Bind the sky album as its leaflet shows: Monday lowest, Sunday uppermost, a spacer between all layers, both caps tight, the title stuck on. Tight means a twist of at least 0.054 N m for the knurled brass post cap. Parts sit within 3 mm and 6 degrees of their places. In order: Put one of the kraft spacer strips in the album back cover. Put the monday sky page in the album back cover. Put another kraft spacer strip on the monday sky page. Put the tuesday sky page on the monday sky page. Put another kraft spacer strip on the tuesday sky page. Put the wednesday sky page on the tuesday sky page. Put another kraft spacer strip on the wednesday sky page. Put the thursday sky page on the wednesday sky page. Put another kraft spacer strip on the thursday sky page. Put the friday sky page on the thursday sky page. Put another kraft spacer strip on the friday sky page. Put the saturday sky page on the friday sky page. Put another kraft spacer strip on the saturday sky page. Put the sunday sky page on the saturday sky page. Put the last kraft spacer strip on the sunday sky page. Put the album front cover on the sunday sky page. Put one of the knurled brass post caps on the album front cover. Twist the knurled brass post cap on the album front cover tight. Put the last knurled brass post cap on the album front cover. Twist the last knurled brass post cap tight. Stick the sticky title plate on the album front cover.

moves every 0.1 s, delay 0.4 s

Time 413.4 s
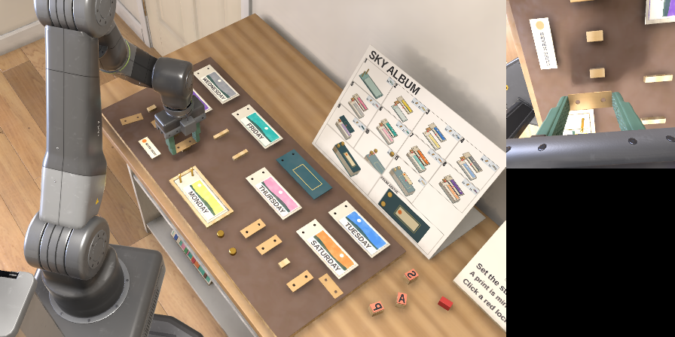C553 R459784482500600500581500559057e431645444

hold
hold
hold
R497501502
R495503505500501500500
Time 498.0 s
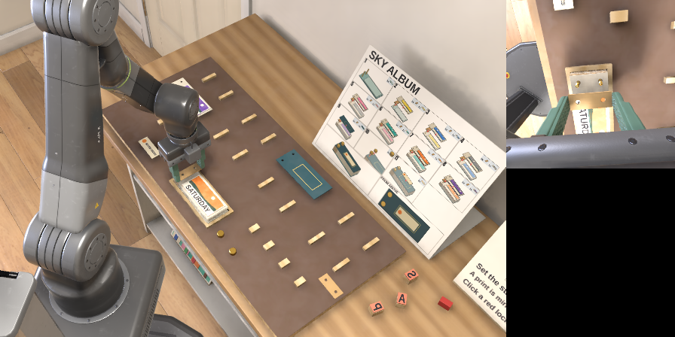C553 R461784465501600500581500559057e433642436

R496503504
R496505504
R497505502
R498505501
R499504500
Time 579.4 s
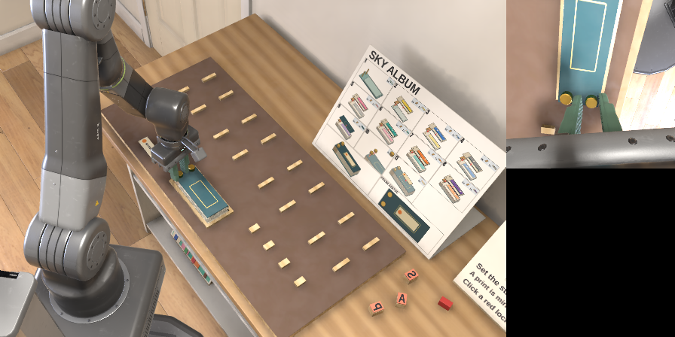C553 R457787464500600500443500418022e432643440

R500500499501445500500
R499500499501445500500
R500500499500449500487
R500499500500468500500
R500499500500488500500
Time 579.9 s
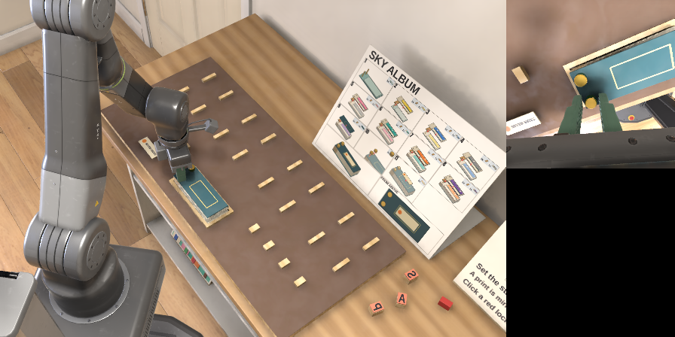C553 R456787465500600499542500409022e432643440

hold
hold
hold
hold
hold
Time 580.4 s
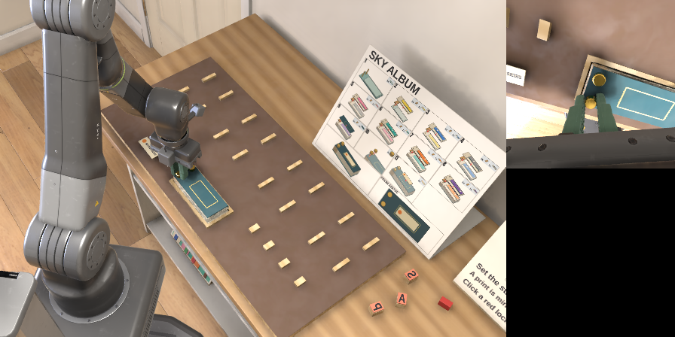C553 R456787465500600500586500449015e432643440

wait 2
R500500499500523500500
R500500499500546500500
R499500499500555500500
R499500499500555500500
R499500500500555500500
R499500500500555500500
R499500500500555500500
R500500500500555500500
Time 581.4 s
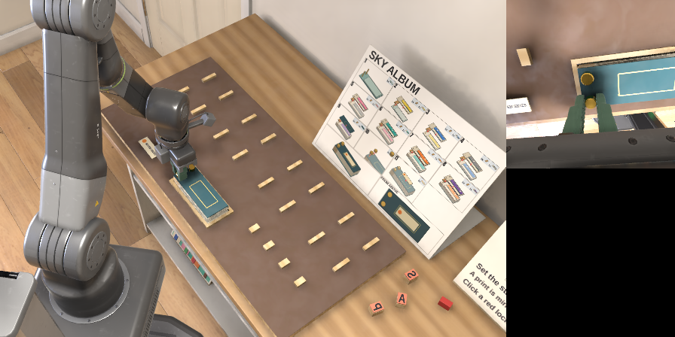C553 R457787464500600500547500412015e432643440

R500500500500555500500
R500500500500556500500
R500500500500556500500
R500500500500555500500
R500500499500555500500
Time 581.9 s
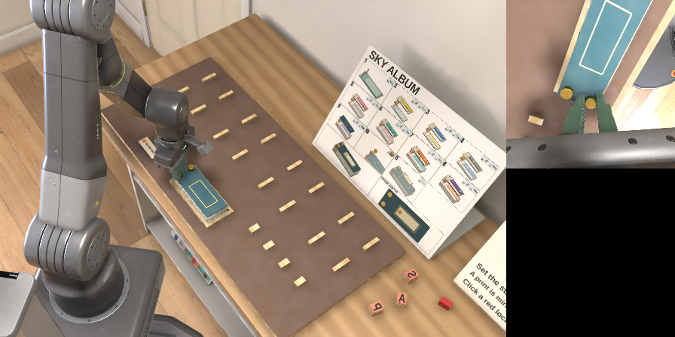C553 R456788464500600500448500414015e432643440

R500500499500555500500
R500500499500555500500
R500500499500555500500
R500500499500555500500
R500500499500555500500
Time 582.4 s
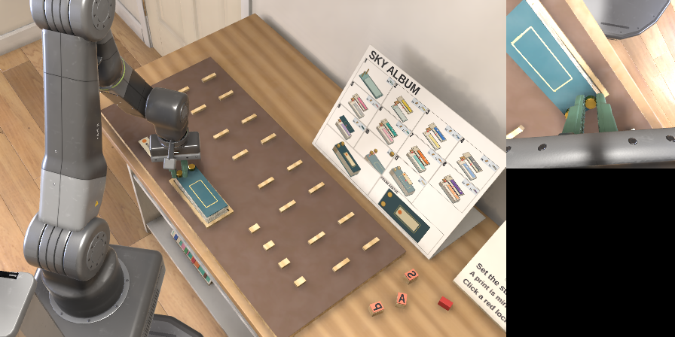C553 R456788465500600500400500502015e432643440

R500500499500555500500
R500500499500555500500
R500500499500555500500
R500500499500556500500
R500500499500556500500
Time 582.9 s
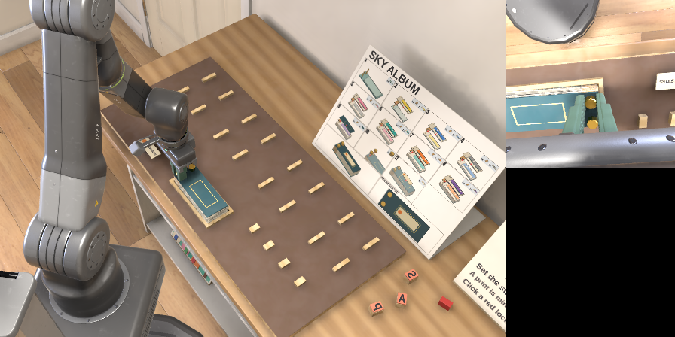C553 R456788465500600500450500587015e431643440

R500500499500555500500
R500500499500555500500
R500500499500555500500
R500500498500555500500
R500500498500551500510
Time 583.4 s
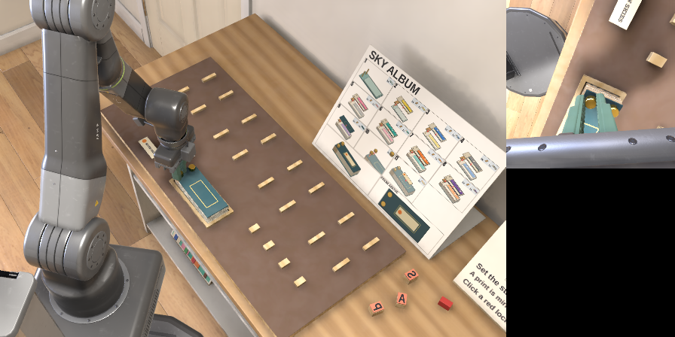C553 R456788465500600500558500581015e431643440

R500500499500532500507
R500500499500512500500
hold
hold
hold
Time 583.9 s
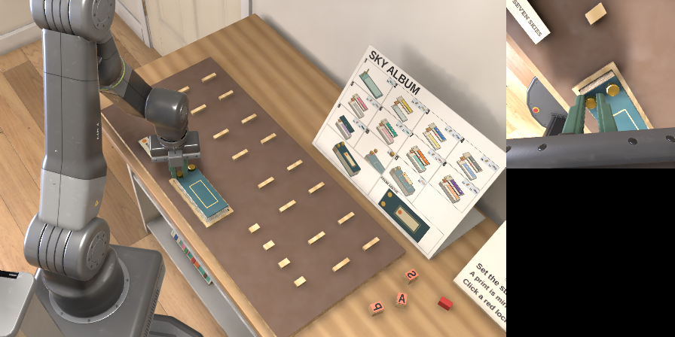C553 R456788465500600500600500504015e432643440

R500499500500497500500
R500499500500481500500
R499499499500463500500
R499500499500455500500
R500500499501454500500
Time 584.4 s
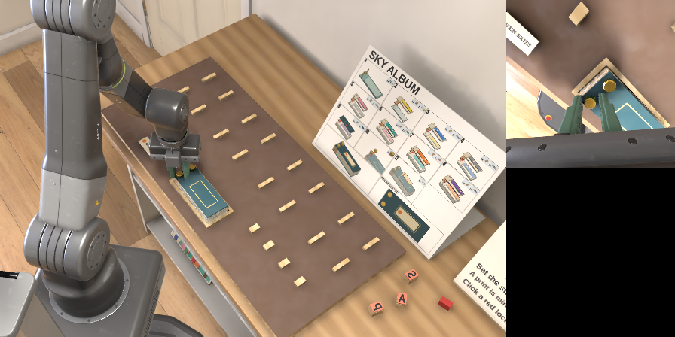C553 R456788464500600500600500494022e432643440

R500500500501454500500
R500499499500454500500
R499499499500454500500
R500499500500454500500
R500500500500454500500
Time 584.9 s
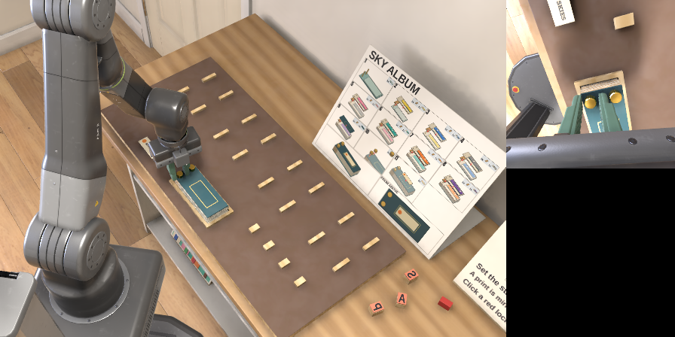C553 R457788464500600500580500560022e432643440

R500500499500454500500
R499500499500454500500
R499499499500457500487
R500499500500473500500
hold
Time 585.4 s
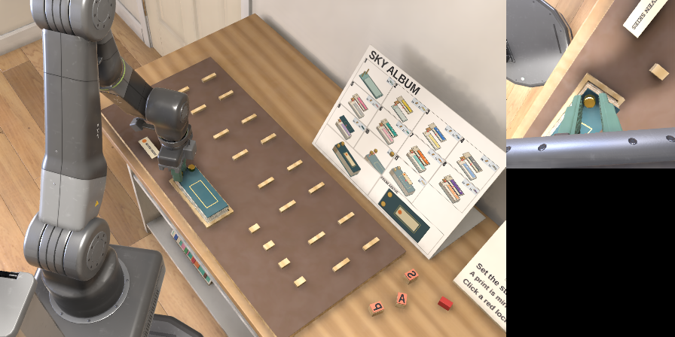C553 R457788465500600500514500599022e432643440

hold
R499500499
hold
hold
hold
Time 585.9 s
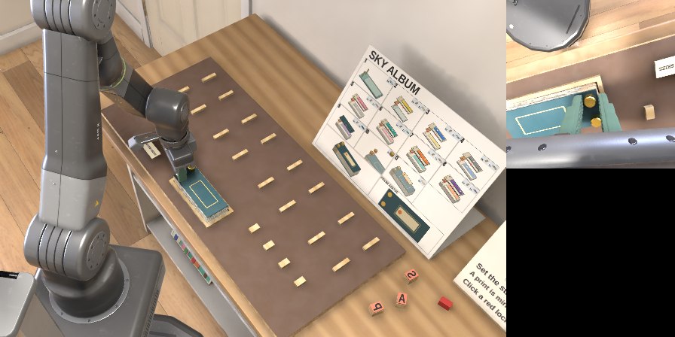C553 R457788465500600500457500590015e432643440

hold
R499500499500519500500
R499500499500538500500
R500500499500545500500
R500500499500546500500
R500500500500546500500
R500500500500546500500
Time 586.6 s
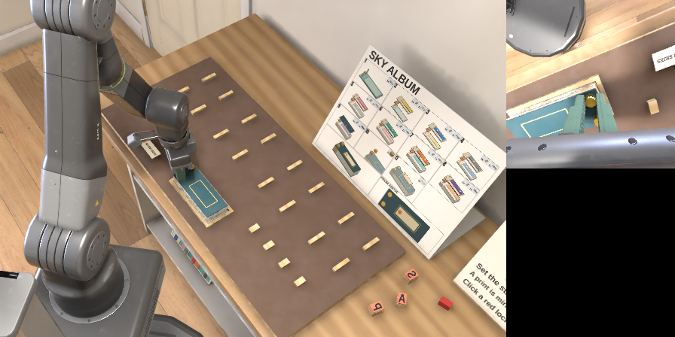C553 R456788465500600500475500597015e432643440

R500500500500546500500
R500500500500546500500
R499500499500546500500
R499500499500546500500
R500500499500547500500
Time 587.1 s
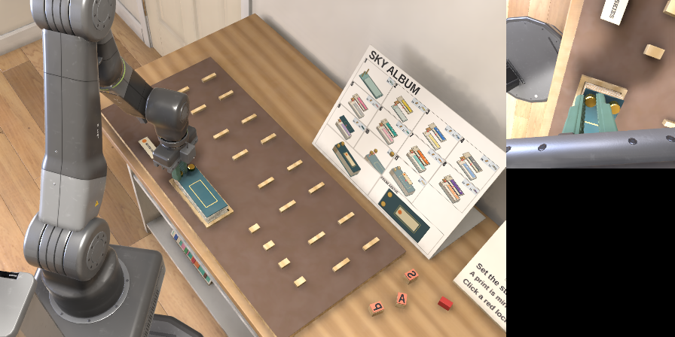C553 R456788464500600500564500576015e432643440

R500500499500544500500
R500500500500527500500
R500500500500510500500
hold
hold
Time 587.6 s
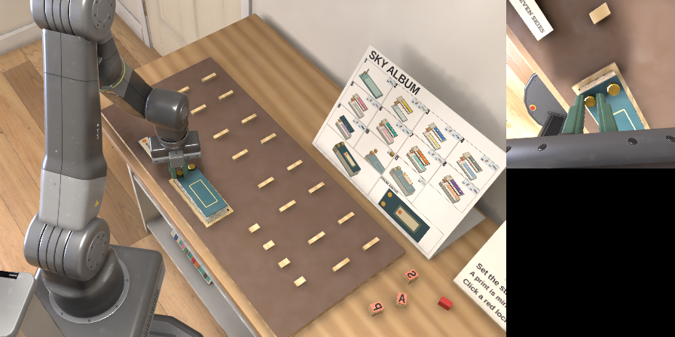C553 R456788464500600500600500510015e432643440

R500500500500500499510
R500500500500500499507
R500500500500500500500
hold
hold
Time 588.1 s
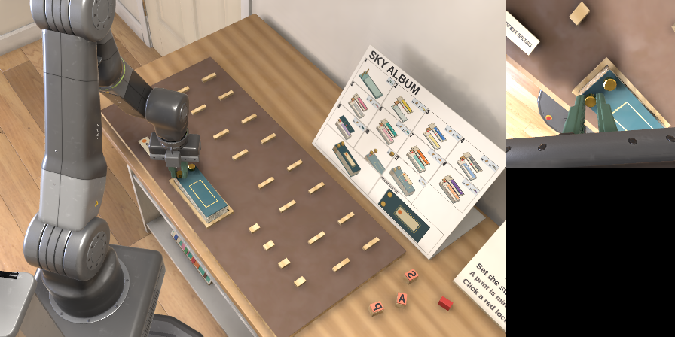C553 R456788464500600500600500494015e432643440

hold
R500498499
R500493499
R498488500500499500500
R494486505500496500500
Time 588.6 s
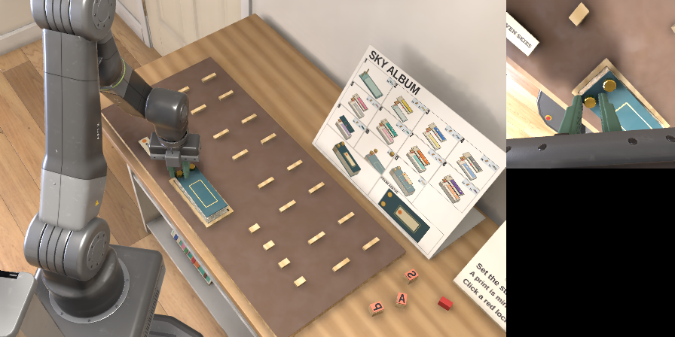C553 R456788465500600500600500494022e432643440

R489487513500491500510
R481492522500483500500
R474497530500477500518
R471502534500474500500
R471506535500474500500
